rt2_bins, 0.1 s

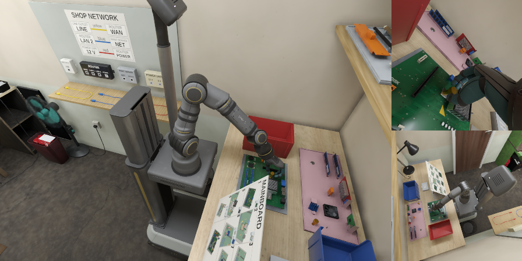R 459 45 70, -1 -8 -100, 99 -11 0, 20, tips 12 23 104, 20 55 105, 5 56 105. Base. Camera 313 -545 839, -25 68 -69, 95 32 -3

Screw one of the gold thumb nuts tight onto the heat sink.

0 128 128 128 118 128 136 192 128 128 128 128 128 128 128 128 128 128 128 128
